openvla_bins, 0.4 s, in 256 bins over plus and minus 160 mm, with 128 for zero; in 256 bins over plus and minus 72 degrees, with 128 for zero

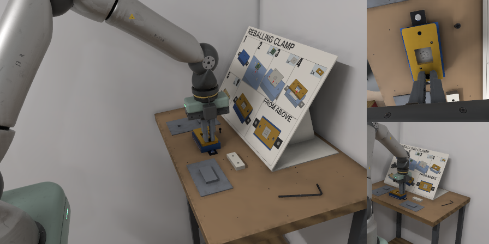R 72 41 843, 11 87 47, 98 -18 10, 7. Camera 482, -11 -87 -47

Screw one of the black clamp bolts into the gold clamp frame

128 128 128 138 204 168 0
